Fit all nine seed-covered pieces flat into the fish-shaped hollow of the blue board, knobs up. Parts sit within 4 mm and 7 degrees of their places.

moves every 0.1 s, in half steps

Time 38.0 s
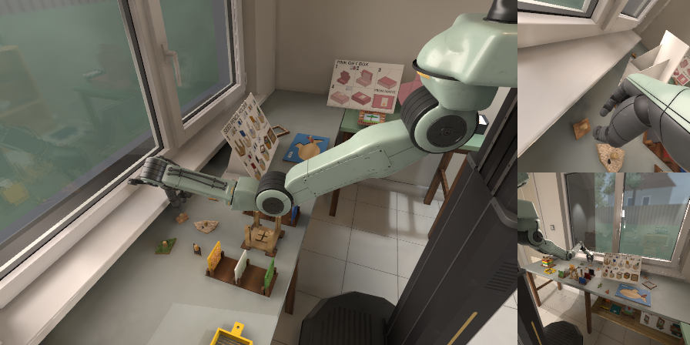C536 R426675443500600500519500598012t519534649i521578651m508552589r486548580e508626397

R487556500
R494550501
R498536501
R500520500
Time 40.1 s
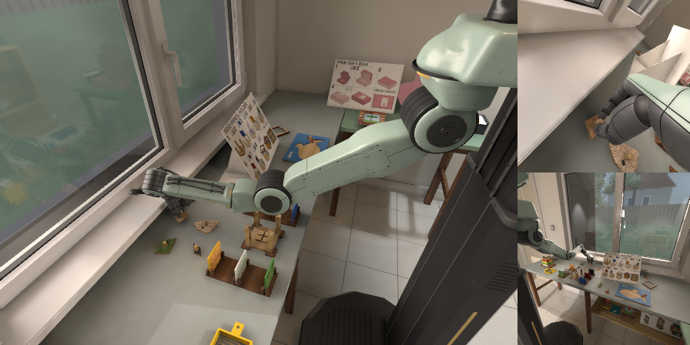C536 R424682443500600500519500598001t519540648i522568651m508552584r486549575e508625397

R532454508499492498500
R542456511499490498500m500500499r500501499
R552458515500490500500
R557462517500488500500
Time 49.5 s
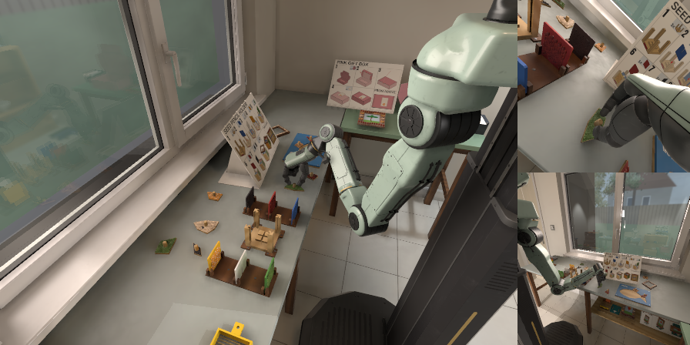C536 R534686487500600500402500520011t519535649i521578650m508552589r486549580e583664409

hold
hold
Rt500501500
Rt500504500i500496500
Rt500505500
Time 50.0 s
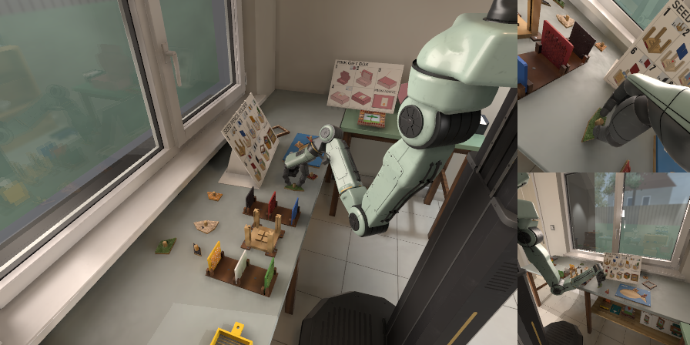C536 R534687487500600500402500520009t519537649i521577650m508552589r486549580e583664409

Ri500496500
Rt500504500i501495500
Rt500504500
Rt500504500i501495500
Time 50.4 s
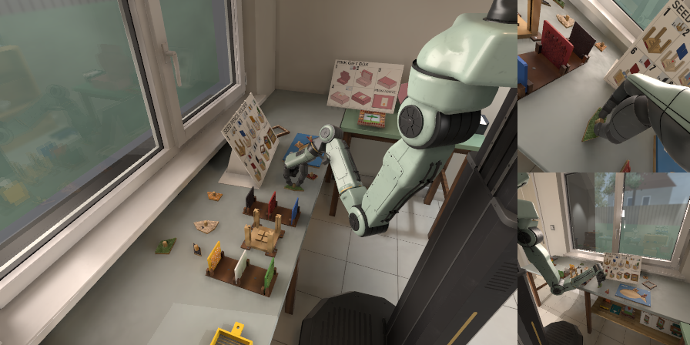C536 R534687487500600500402500520001t520541649i522572650m508552589r486549580e583664409

Rt500504500i500495500
Rt500502499i500498499
Rt500503499i500497499m500500497r500500497
Rm500500496
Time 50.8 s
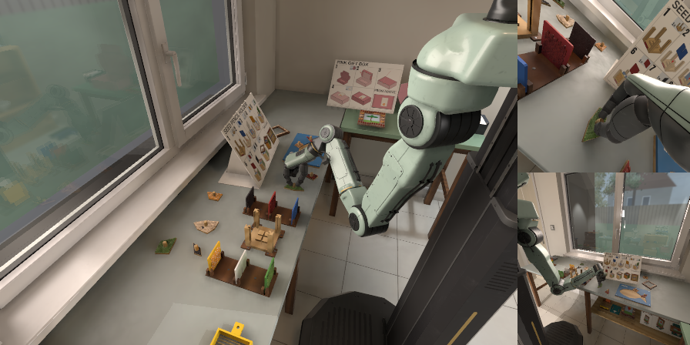C536 R534687487500600500402500520001t519542649i521571650m508553588r486549578e583664409

R500492500t501505499i501495499r500500496
R500482500m500500496r500500497
R501464506500504500500
R505450513500512500500
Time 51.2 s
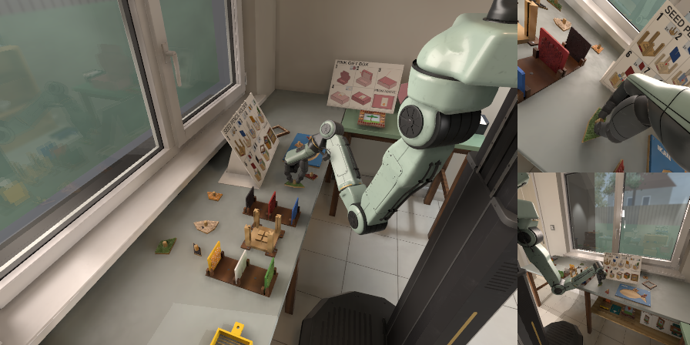C536 R535681488500600500402500522000t520542649i522570650m508553583r487549575e583663411

R510448531500526500500t500505499m500500499r500501499
R514456547500540500500
R517466557500548500500
R519478565500552500500
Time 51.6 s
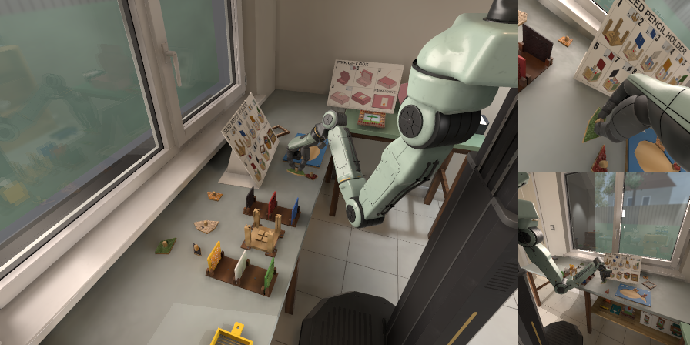C536 R538672499500600500414500551000t519542649i522570650m508553583r486550574e582662416

R520486569500554500500
R520492569500554500500
R520494571502552499500
R521498573504552498500
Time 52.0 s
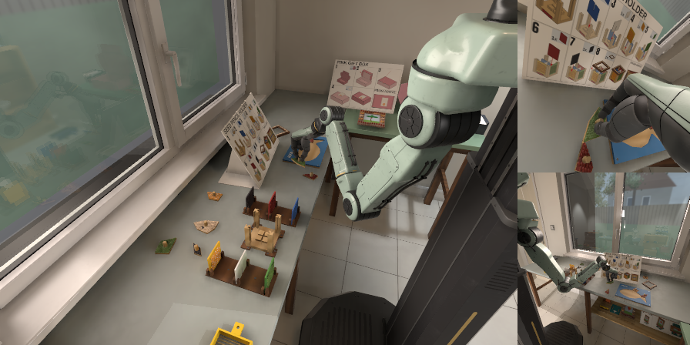C536 R543671514500600499442500581000t519542649i522570650m508553583r486550574e581660422

R521500573502552499500
R520502571502552499500
R521502573504552498500
R521504573504550498500
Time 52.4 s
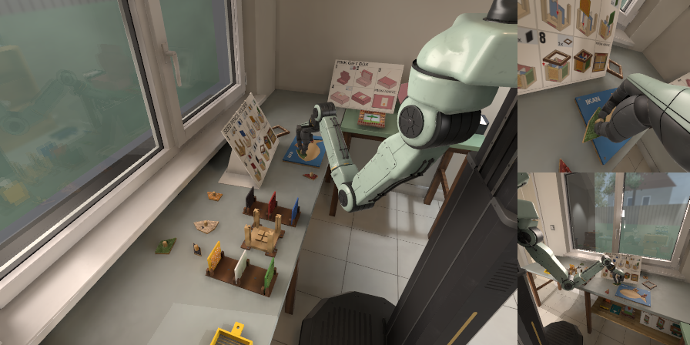C536 R548671531499600499478500597000t519542649i522570650m508553583r486550574e578656429

R520504571502550499500
R520504571502552499500
R520504569501552497500
R521504568501550497500
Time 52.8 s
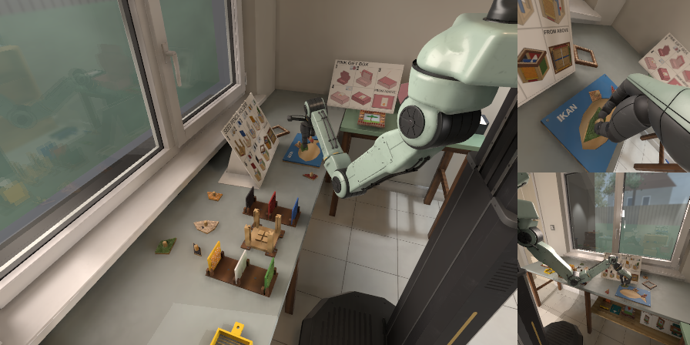C536 R552672546499600499517501599000t519542649i522570650m508553583r486550574e574650439

R520504566504548498500
R519504565504548498500
R517506561502548499500
R517508557501546497500
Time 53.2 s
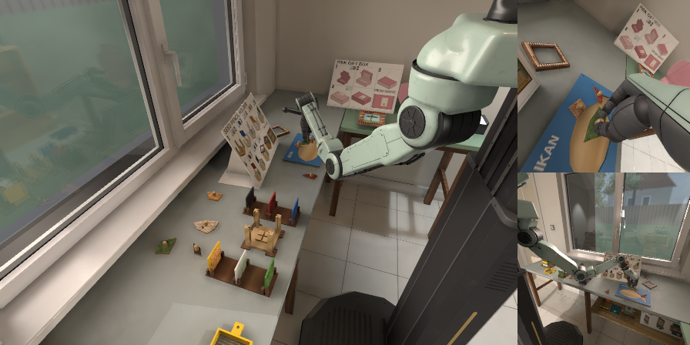C536 R557673560499600499551501586000t519542649i522570650m508553583r486550574e570639451

R516510550501540497500
R512514543502536499500
R510520531502528499500
R505528518502518499500
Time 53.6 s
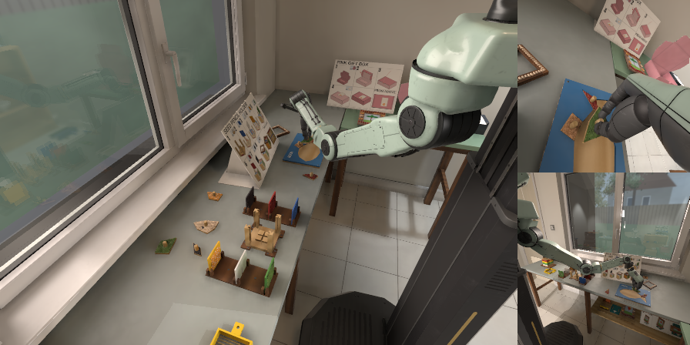C536 R560676569500600500571501571000t519542649i522570650m508553583r486550574e566627461

R502532508502508499500
R499526503
R500516500500500500500
hold
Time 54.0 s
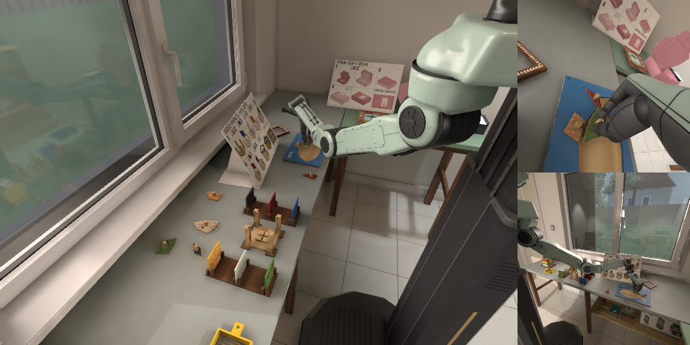C536 R560681570500600500572500569000t519542649i522570650m508553583r486550574e566625463

Rt502505499r500500499
hold
hold
R500504500500502500500
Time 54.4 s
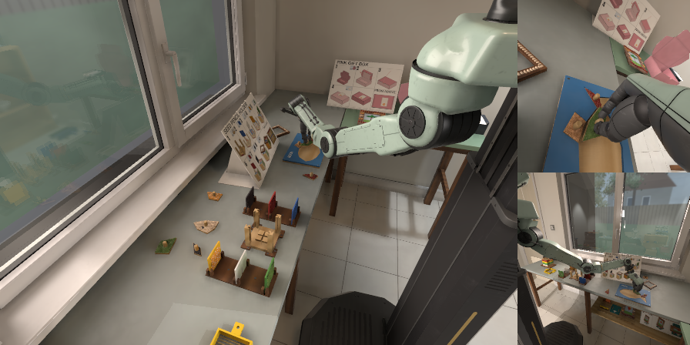C536 R560681570500600500572500569000t520542649i522570650m508553583r486550573e566625463

R500508500500504500500
R500510500
R500510500
R500508500
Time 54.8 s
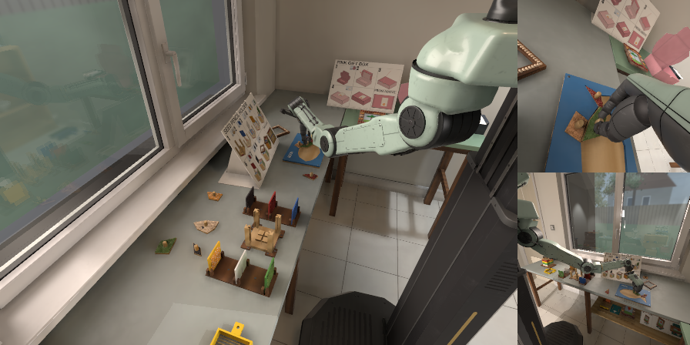C536 R560684570500600500573500568000t520542649i522570650m508553583r486550573e565624463

R501506502
R499506503
R499506503
hold
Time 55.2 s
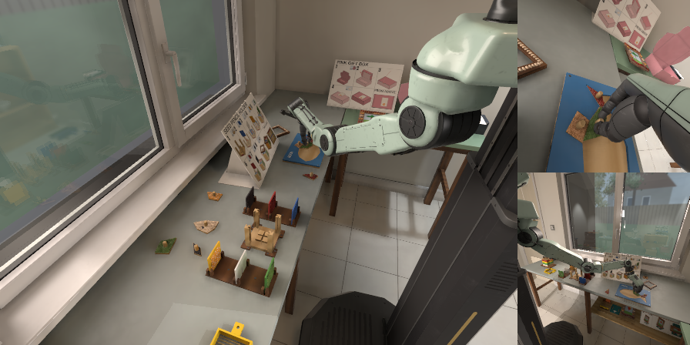C536 R560685570500600500573500568000t520542649i522570650m508553583r486550573e565623464

R500502500
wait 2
Rt500503499i500497499
Rt500501500i500499500
Rt500499500i500501500
hold
Rt500499500i500501500
Rt500499500i500501500
Rt500496500i499504500
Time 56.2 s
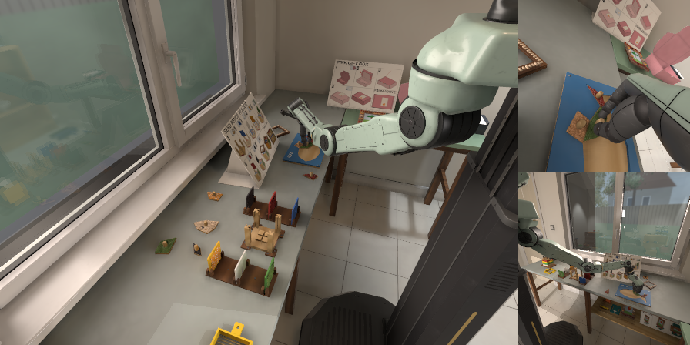C536 R560685570500600500573500568002t520540649i522572651m508553583r486550573e565623464

Rt500493500i499507500m500500502r500499502
Rt500494500i499506500m500500503r500499504
Rr500499505
Rt500499500m500500503r500500504
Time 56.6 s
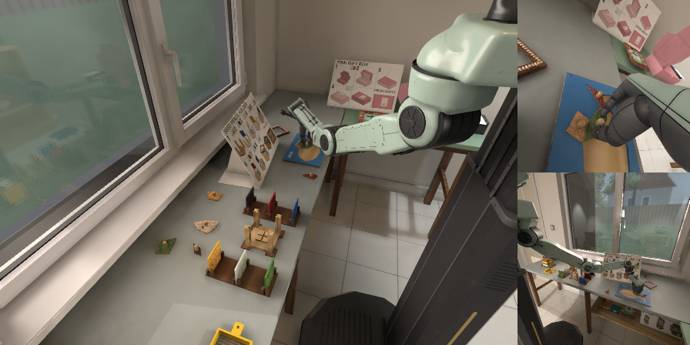C536 R560685570500600500573500568012t520534649i521578651m508553586r487549576e565623464

Rm500500503r500500503
R500498500
R500488500m500500502
R498476496t500501499
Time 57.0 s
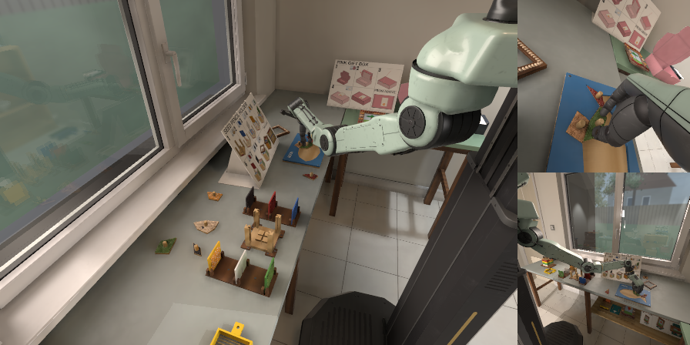C536 R560684570500600500573500568012t520534649i521578651m508553588r487549579e565623464

R492462490500498500500m500500501
R485454481500494500500
R471458463500488500500
R458468448499484498500
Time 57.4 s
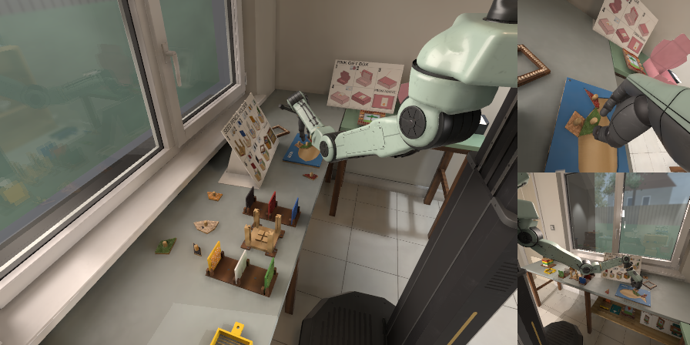C536 R556675566500600501570500572011t520535648i521578651m508553589r487549579e565629459

R447474433499480498500
R440478423498476501500
R434482413498474501500
R431482408497474499500
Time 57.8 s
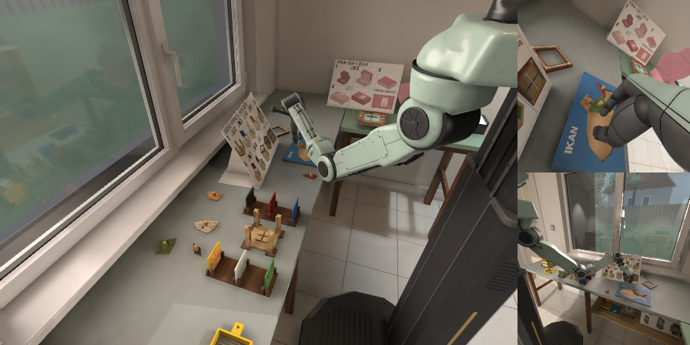C536 R544670549500600501557499582011t520535648i521578651m508553589r487549579e562641446

R428484402497474499500
R427486401497476499500
R426488399497476499500
R424490398498476501500
